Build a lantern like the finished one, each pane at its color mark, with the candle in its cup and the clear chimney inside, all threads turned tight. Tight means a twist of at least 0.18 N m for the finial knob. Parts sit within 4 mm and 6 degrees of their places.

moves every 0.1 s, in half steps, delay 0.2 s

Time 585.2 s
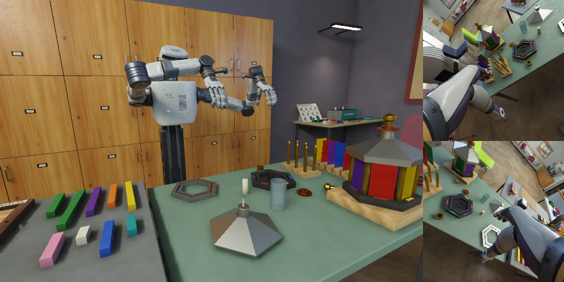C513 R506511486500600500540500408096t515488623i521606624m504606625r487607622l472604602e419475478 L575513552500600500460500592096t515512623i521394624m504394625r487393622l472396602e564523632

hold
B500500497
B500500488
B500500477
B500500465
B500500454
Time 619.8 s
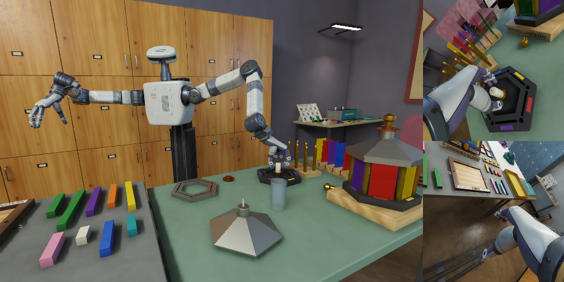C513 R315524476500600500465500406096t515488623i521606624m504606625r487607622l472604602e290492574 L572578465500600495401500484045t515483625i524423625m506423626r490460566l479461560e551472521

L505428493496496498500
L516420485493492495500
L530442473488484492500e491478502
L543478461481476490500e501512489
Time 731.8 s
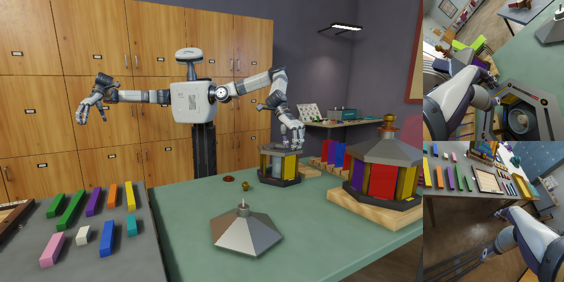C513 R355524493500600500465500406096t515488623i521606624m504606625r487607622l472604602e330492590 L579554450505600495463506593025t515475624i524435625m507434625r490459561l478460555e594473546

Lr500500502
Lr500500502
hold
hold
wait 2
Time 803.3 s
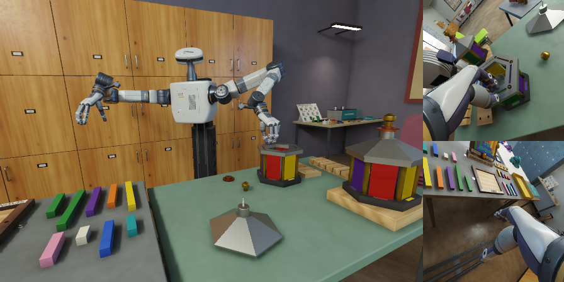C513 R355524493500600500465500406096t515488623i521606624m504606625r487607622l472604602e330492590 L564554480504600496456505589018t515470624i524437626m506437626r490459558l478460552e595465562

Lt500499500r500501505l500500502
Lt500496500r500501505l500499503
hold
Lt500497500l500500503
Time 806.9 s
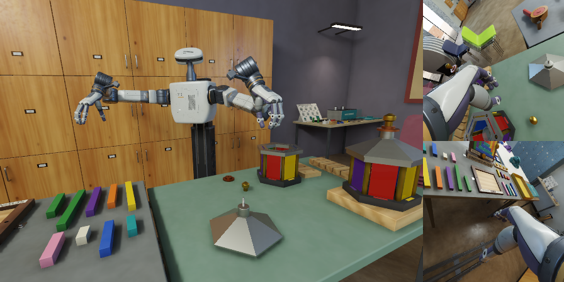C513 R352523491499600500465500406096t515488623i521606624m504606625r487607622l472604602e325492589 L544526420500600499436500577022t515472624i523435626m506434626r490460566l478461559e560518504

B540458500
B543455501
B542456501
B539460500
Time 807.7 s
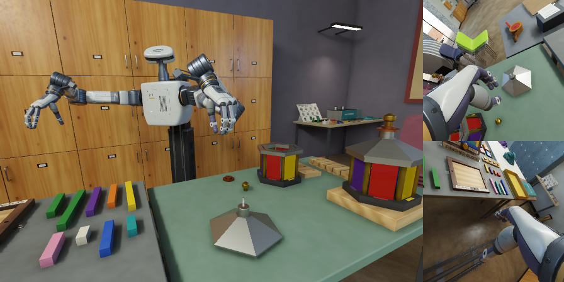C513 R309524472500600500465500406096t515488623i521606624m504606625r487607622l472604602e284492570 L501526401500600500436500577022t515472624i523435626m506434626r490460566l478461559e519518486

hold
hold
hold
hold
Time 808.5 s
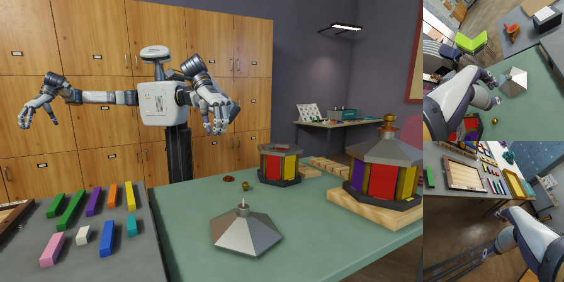C513 R307524472500600500465500406096t515488623i521606624m504606625r487607622l472604602e282492570 L500526401500600500436500577022t515472624i523435626m506434626r490460566l478461559e517518485

hold
hold
L509518486500504500500t500512500i501488500m500489500
L523536469500510500500m500488500
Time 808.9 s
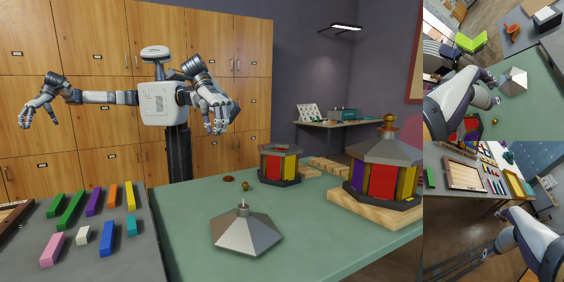C513 R307524472500600500465500406096t515488623i521606624m504606625r487607622l472604602e282492570 L500526401500600500436500577022t515472624i523435626m506434626r490460566l478461559e517518485

L535556452500514500500
L540566443500516500500
L540572440500518500500
L540574440500518500500
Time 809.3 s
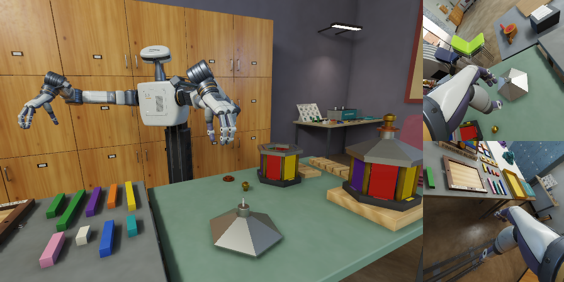C513 R307523472500600500465500406096t515488623i521606624m504606625r487607622l472604602e282492570 L505535393500600500442500582046t515483624i524423626m506423626r490460566l478461559e516519486

L543574440499518499500
L544574439497518500500
L541574441497518500500
L534572448499516501500
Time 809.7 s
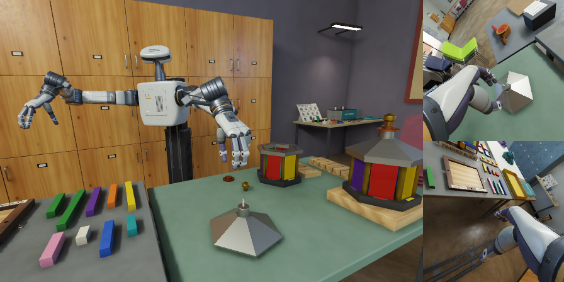C513 R307524472500600500465500406096t515488623i521606624m504606625r487607622l472604602e282492570 L514549382500600501453499588046t515484624i524423626m506422626r490460566l478461559e512520483

L522564467499510499500
L509552484
L502532496499502499500
hold
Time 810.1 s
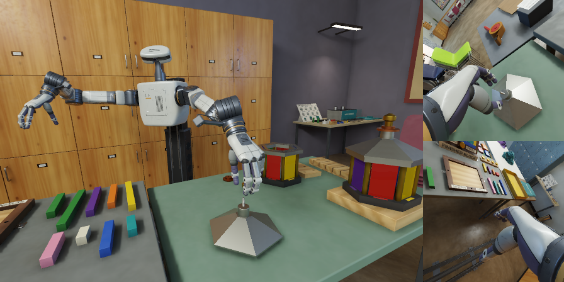C513 R307524472500600500465500406096t515488623i521606624m504606625r487607622l472604602e282492570 L518562375500600500459500591046t515484624i524423626m506422626r490460566l478461559e505520479

hold
hold
hold
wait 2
L501516499t500494500i500506500m500506500
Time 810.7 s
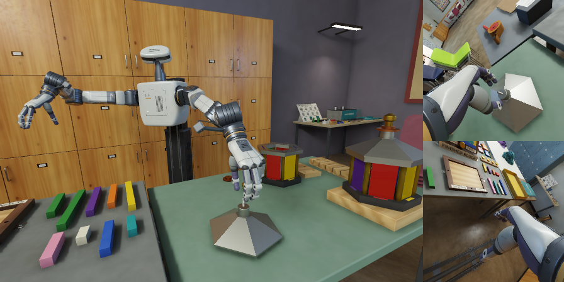C513 R307524472500600500465500406096t515488623i521606624m504606625r487607622l472604602e282492570 L518564374500600500460500592046t515484624i524423626m506422626r490460566l478461559e505520479

L501532499
L500544500t500494500i500506500m500506500
L499544499t500495500i500506500m500506500
L500542500t500496500i500506500m500506500
L500534500t500496500i500506500m500506500
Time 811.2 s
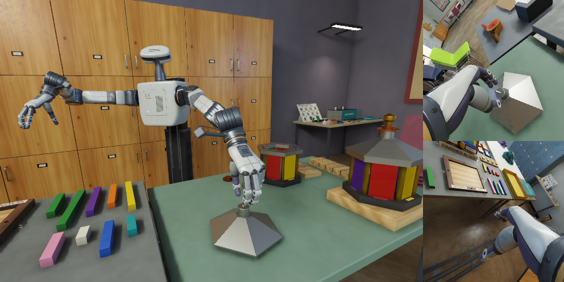C513 R307524472500600500465500406096t515488623i521606624m504606625r487607622l472604602e282492570 L519570374500600500460500592034t515478624i524429626m506429626r490460566l478461559e503522479

L500520500499500499500t500496500m500501500
Lt500497499i499503499m500502499l501500500
L500504500t501490498i499505499m500505498r500499498l501500499
Lt502484496i498508498m500508497r500500497l501500497
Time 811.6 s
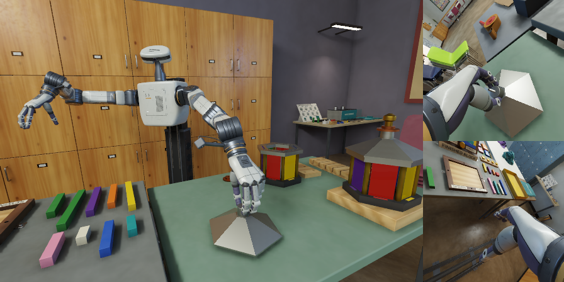C513 R307524472500600500465500406096t515488623i521606624m504606625r487607622l472604602e282492570 L519575374500600500460500592027t515475625i524434626m506433626r490460566l478461559e502524479

Lt502483495i499508497m500508497
Lt502482495i499509497m500509497r500500497l501500497
Lr500500497
L500496500l500500498
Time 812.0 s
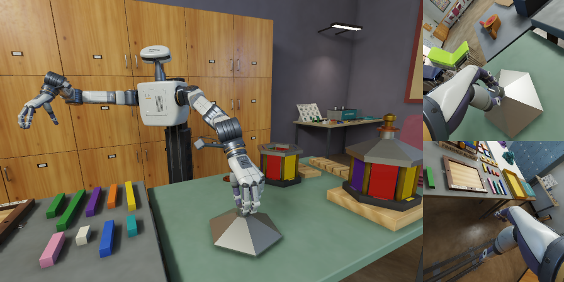C513 R307524472500600500465500406096t515488623i521606624m504606625r487607622l472604602e282492570 L519575374501600500460501592024t515473624i524435625m506434625r490460563l479461556e502524479

L500470500r500500497l500500498
L500440500
L501404501i498509498r500499497l500499498
L505388509
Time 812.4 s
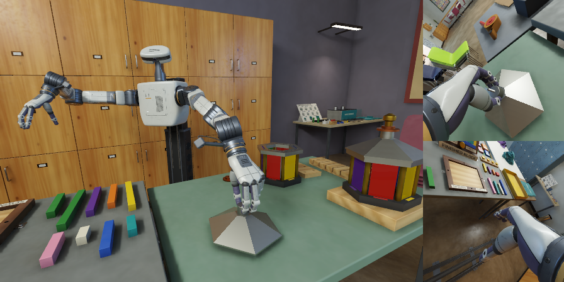C513 R307524472500600500465500406096t515488623i521606624m504606625r487607622l472604602e282492570 L519571374501600500460500592024t515473624i525435625m506434625r490460559l479460554e504523480

L513384523e545468514
L523396541500502500500r499499499l500499499
L538416563500504500500
L551436581501506501500
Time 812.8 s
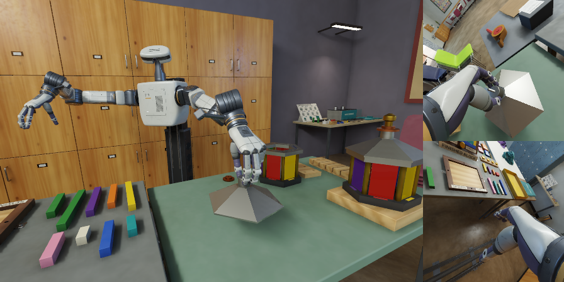C513 R307524472500600500465500406096t515488623i521606624m504606625r487607622l472604602e282492570 L520552377501600499460501591024t515473624i524435626m506434625r490459557l479459552e508519481

L557458594501506501500r500499499l500499499
L560474600501506501500
L560482602501506501500
L560484600501506501500
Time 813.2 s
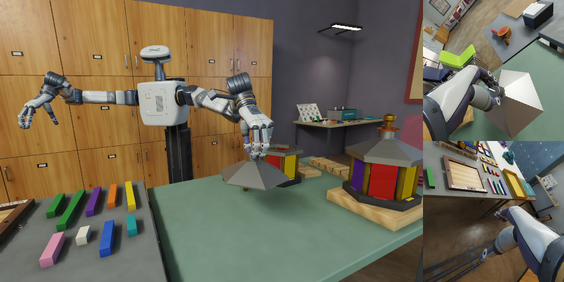C513 R307524472500600500465500406096t515488623i521606624m504606625r487607622l472604602e282492570 L531541395501600499463501593024t515473624i524435626m506434625r490458556l478458551e530517497

L556482595500508500500e593394616
L549480588500508500500e576340609
L548480589501508501500e547320603
L553482595501506501500
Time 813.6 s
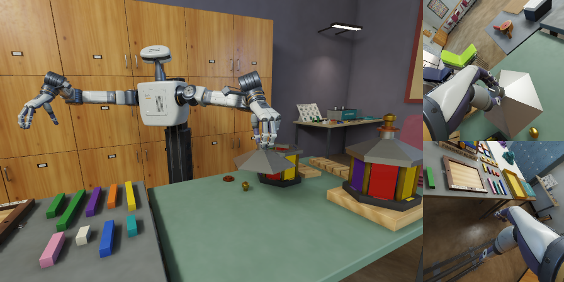C513 R308524472500600500465500406096t515488623i521606624m504606625r487607622l472604602e282493570 L541538413501600499468501595024t515473624i524435626m506434625r490458556l478458551e547499518

L560484600500504503500
L564482601500504503500
L564482601501506501500
L561482601500506500500
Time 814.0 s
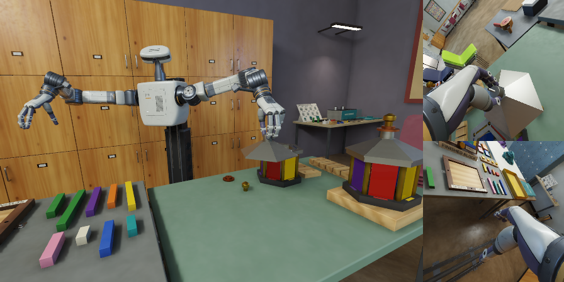C513 R307524472500600500465500406096t515488623i521606624m504606625r487607622l472604602e282492570 L551535431500600500472500596024t515473624i524435626m506434625r490458556l478458551e549472536

L560482600500506500500
L557482599500506500500
L557484597500506500500
L554490594501506501500
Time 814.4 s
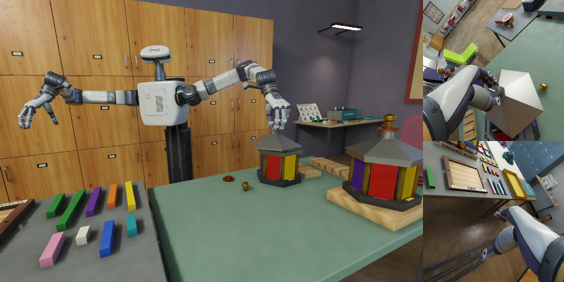C513 R307524472500600500465500406096t515488623i521606624m504606625r487607622l472604602e282492570 L562532448500600500475500597024t515473624i524435626m506434625r490458556l478458551e549466550

L543508572
L522530539501504499500
L506534513501502499500
L500520500
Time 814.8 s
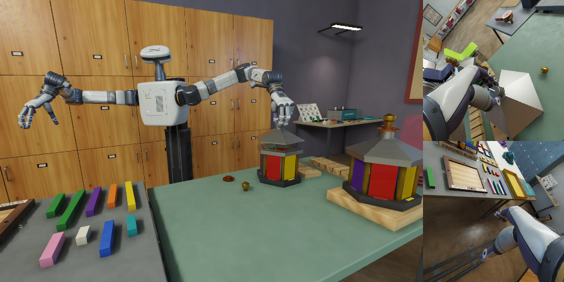C513 R307523472500600500465500406096t515488623i521606624m504606625r487607622l472604602e282492570 L571533465500600500478500598024t515473624i524435626m506434625r490458556l478458551e548467567

hold
L500498500
hold
hold
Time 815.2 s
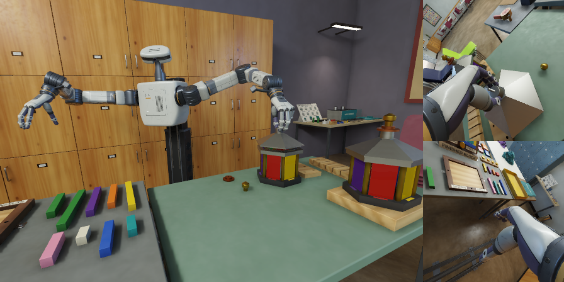C513 R307524472500600500465500406096t515488623i521606624m504606625r487607622l472604602e282492570 L571536465500600500479500598024t515473624i524435626m506434625r490458556l478458551e548468566

hold
L500500500
L500504500499502499500
L500510500
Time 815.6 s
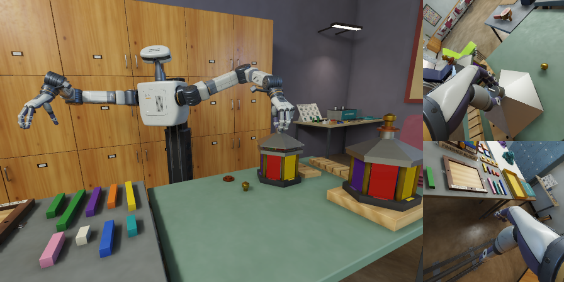C513 R307524472500600500465500406096t515488623i521606624m504606625r487607622l472604602e282492570 L572536465500600500479500598024t515473624i524435626m506434625r490458556l478458551e549468566

L500516500
L500518500
L500514500
L499508501
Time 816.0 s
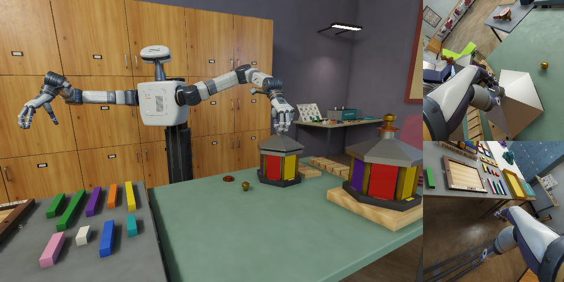C513 R307524472500600500465500406096t515488623i521606624m504606625r487607622l472604602e282492570 L572539465501600500479500598024t515474624i524435626m506434625r490458556l478458551e549468566

L499502501
hold
L500498500
hold
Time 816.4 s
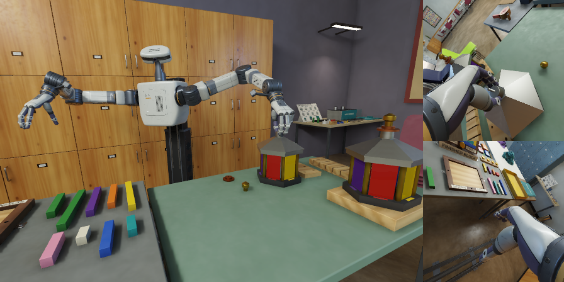C513 R307524472500600500465500406096t515488623i521606624m504606625r487607622l472604602e282492570 L572540465501600500479500598024t515473624i524435626m506434625r490458556l478458551e549469566

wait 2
L500500500t500491498i499505499m500504499
Lt500501500i500501500m500501500
Lt500502500i500498500m500498500
Lt500504500i500496500m500496500
Lt500509500i500488500m500489500r500501502l500501501
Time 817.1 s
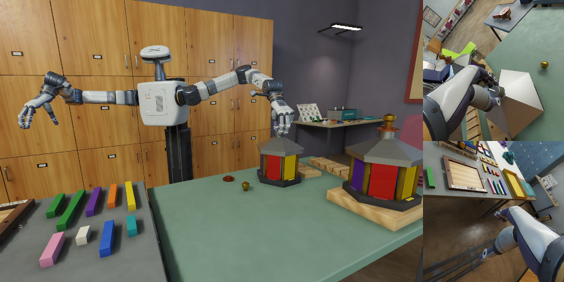C513 R307524472500600500465500406096t515488623i521606624m504606625r487607622l472604602e282492570 L572540465501600500479501598027t515476624i524434626m506434626r490458556l478458551e549469565

Lt500510500i500489500m500489500r500503503l501502505
Lt500505500m500493500r500501506l500501503
Ll501502506
Li499500500r500501503
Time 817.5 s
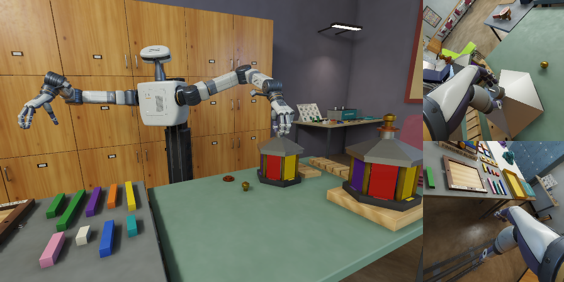C513 R307524472500600500465500406096t515488623i521606624m504606625r487607622l472604602e282492570 L572540465501600500479501598047t515485624i524423626m506422626r490460560l478460554e549469565

Lr500500502
Lr500500502l500500502
Lr500500502
Lr500500502
Lr500500502
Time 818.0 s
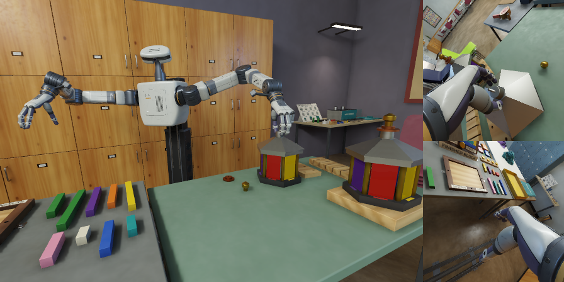C513 R307524472500600500465500406096t515488623i521606624m504606625r487607622l472604602e282492570 L572540465501600500479500598047t515484624i523423626m506422626r490460565l478461559e549469565

L500488500
L500470500
L500448500
L500432500
L499432501
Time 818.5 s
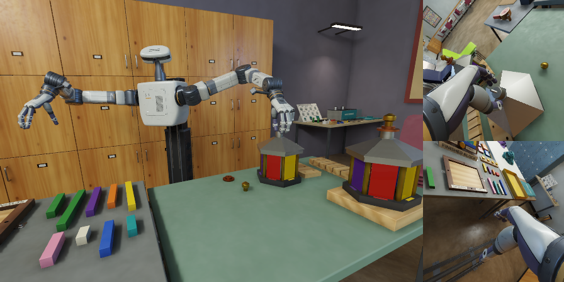C513 R307524472500600500465500406096t515488623i521606624m504606625r487607622l472604602e282492570 L572535465501600500479500598047t515484624i523423626m506422626r490460566l478461559e549468567

L500442500
L500464500
L500484500
L500496500
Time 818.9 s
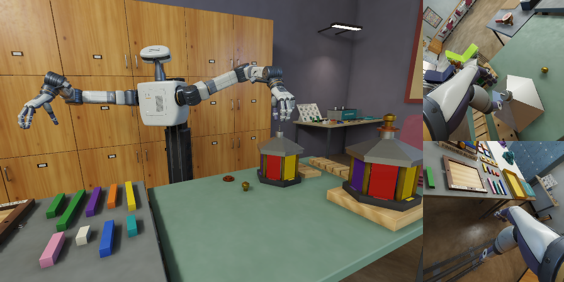C513 R307524472500600500465500406096t515488623i521606624m504606625r487607622l472604602e282492570 L572524465501600500479501598047t515484624i523423626m506422626r490460566l478461559e548466568

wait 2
Lt500501500i500499500m500501499
Lt500507501i499492501m499510495
Lt500517501i496481501m499526479
Lt500523499i493476498m500532460
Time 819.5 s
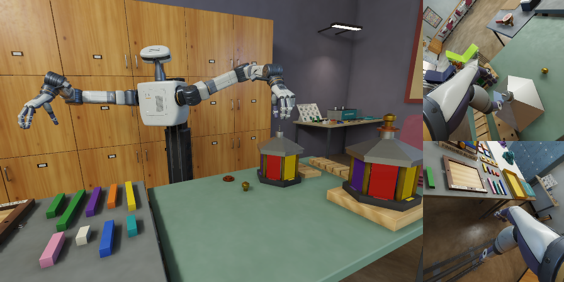C513 R307524472500600500465500406096t515488623i521606624m504606625r487607622l472604602e282492570 L572523465501600500479500598047t515484624i523422626m506423625r490460566l478461559e547466568

Lt500521498i494481497m500520461
Li495490497m501508474
Lm501501488
Lm501501494
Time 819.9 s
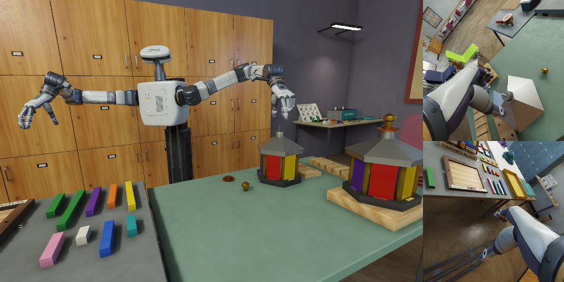C513 R307524472500600500465500406096t515488623i521606624m504606625r487607622l472604602e282492570 L572523465501600500479500598069t515509624i517396624m505455583r490460566l478461559e547466568

Lm500500496
L490510501499502501500t500485501i500511502
L470528500499506501500t500484500
L449550500500508500500t500486498i500513501
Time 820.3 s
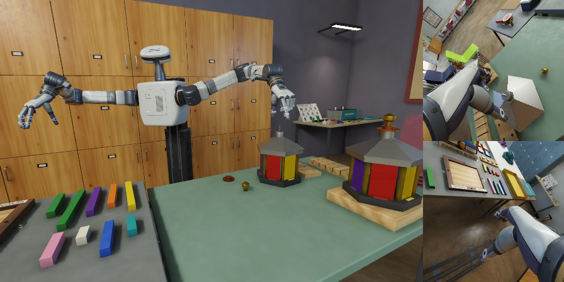C513 R307524472500600500465500406096t515488623i521606624m504606625r487607622l472604602e282492570 L571524465501600500479501598071t515511623i515395624m506456575r490460566l478461559e547466568

L432566499500510500500t500491493i500511493
L423576501500512500500t501489485i500510489e496488490
L419578500500514500500t501490485i501511483e497486481
L419578500500514500500t501491489i501510488e499486474
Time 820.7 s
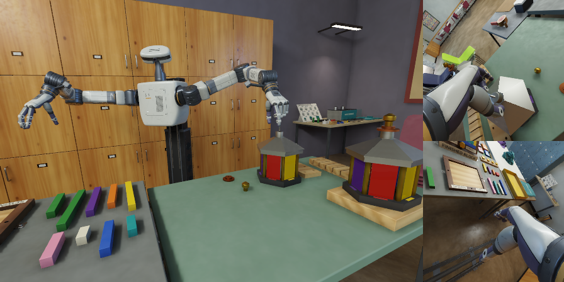C513 R307524472500600500465500406096t515488623i521606624m504606625r487607622l472604602e282492570 L561534465500600499485501599042t515492620i515414622m506456574r490460566l478461559e547465568

L419578500500512500500t500493496i501507495m500500499r500500499e502490466
L421578501500512500500t500499498i500502498m500501500r500499500
L421578501501512501500t500497499i501504498
L418578501501514501500t501500500i500500499m500500501
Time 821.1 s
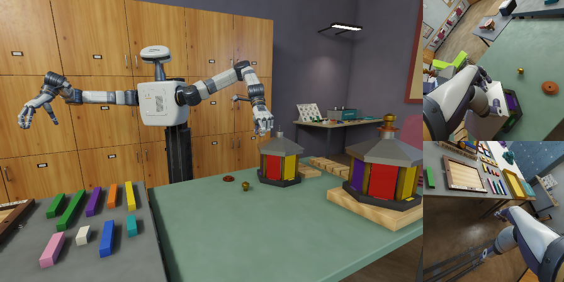C513 R307523472500600500465500406096t515488623i521606624m504606625r487607622l472604602e282492570 L546549465501600499494501600025t516480607i516425609m506456574r490460566l478461559e547463561

L419578500500514500500
L419576500500514500500t500501500
L422576500500512500500r500501500
L429582499500510500500
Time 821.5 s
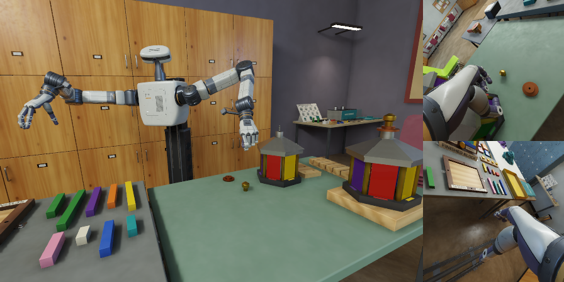C513 R307524472500600500465500406096t515488623i521606624m504606625r487607622l472604602e282492570 L530564465500600500503500600024t517480607i516426608m506456575r490459566l478461559e551470554

L442588498499508499500
L460586498499506499500
L480574499500504500500
L494550500
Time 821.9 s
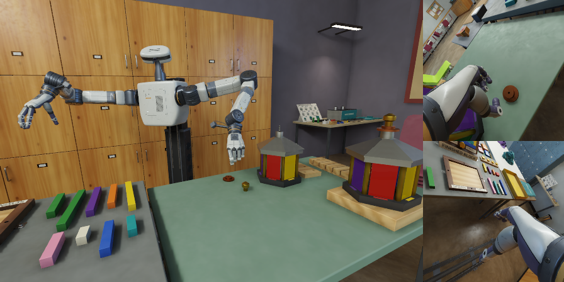C513 R307524472500600500465500406096t515488623i521606624m504606625r487607622l472604602e282492570 L517580465500600500509500600025t516481606i516425608m506456575r490460566l478461559e554485546

L500524500
hold
hold
hold
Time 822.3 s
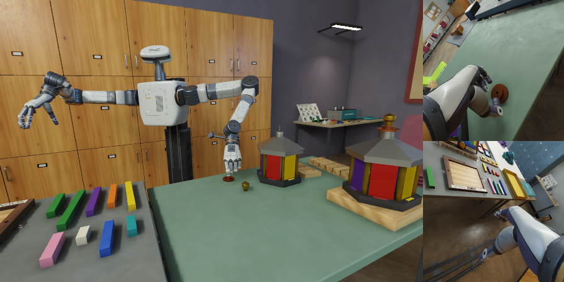C513 R307524472500600500465500406096t515488623i521606624m504606625r487607622l472604602e282492570 L516589465500600500511500599025t516481606i516425608m506456575r490460566l478461559e554488543

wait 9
L500508500
L501514501
L500518503
L501518501
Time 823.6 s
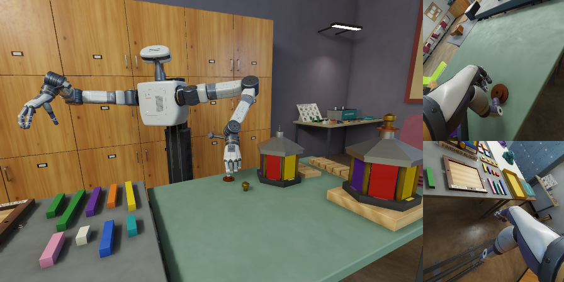C513 R307524472500600500465500406096t515488623i521606624m504606625r487607622l472604602e282492570 L516589465500600500511500599025t516481606i516425608m506456575r490460566l478461559e554489542

L500518500
L500514500
hold
hold
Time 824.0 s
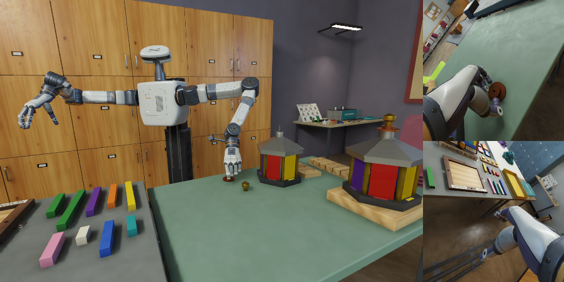C513 R307524472500600500465500406096t515488623i521606624m504606625r487607622l472604602e282492570 L516593466500600500511500599025t516481606i516425608m506456575r490460566l478461559e554490541

L500500500
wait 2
Lt501496500i501505500
hold
Lt500496500i500505500
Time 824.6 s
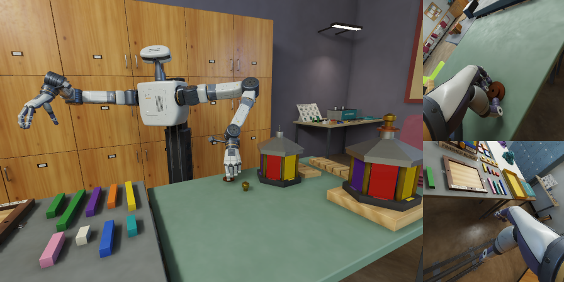C513 R307524472500600500465500406096t515488623i521606624m504606625r487607622l472604602e282492570 L516593466500600500511500599024t517480606i516426608m506456575r490460566l478461559e554491541

Li500505500
Lt500498500i501505500
Lt500498500i500505500
Lt501497500i501505500
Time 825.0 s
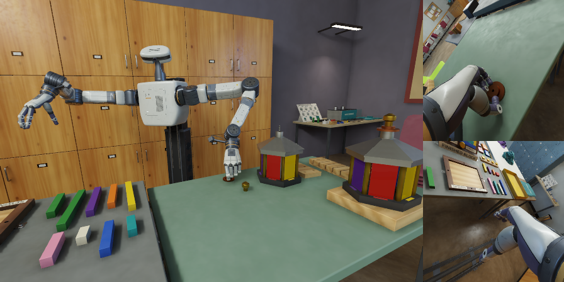C513 R307524472500600500465500406096t515488623i521606624m504606625r487607622l472604602e282492570 L516593466500600500511500599016t517476606i517433608m506456575r490460566l478461559e554491541

Lt500500499i500501499m500500499
Lt500497499i501503498m500500497r500499498l501500499
Lt500495498i501505497r500500497l501500497
Lm500500497r500500497
Lt500494498i501507497m500500497r500500497l501500497
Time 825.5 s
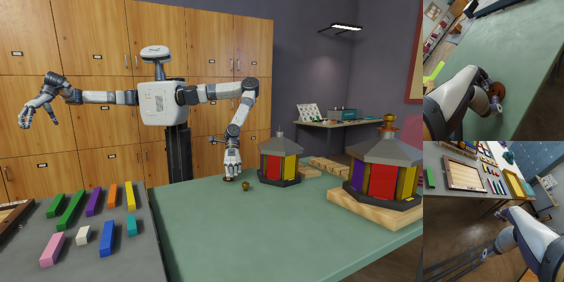C513 R307524472500600500465500406096t515488623i521606624m504606625r487607622l472604602e282492570 L516593466500600500511500599015t517475606i518434608m506456573r490460565l479461559e554491541

L500484500m500500497r500500497
L503456500t500495498m500500497r500500497l500500498e500484524
L510424499500496500500
L521402500500494500500m500500497r500500497l500500498
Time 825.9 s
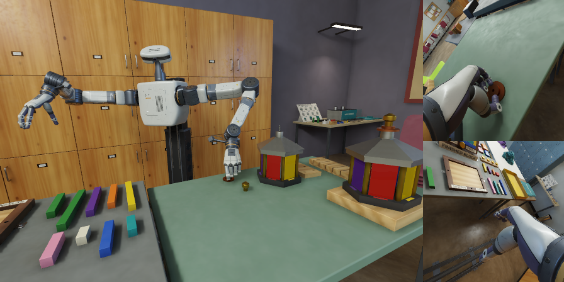C513 R307524472500600500465500406096t515488623i521606624m504606625r487607622l472604602e282492570 L516592466500600500511500599014t517474607i518434608m506456569r490460561l479461555e554489543

L537396502500490500500
L554400500500486500500m500500497r500499498l500499498
L569408500500482500500
L579412499500478500500m500499498r499499499l500499499
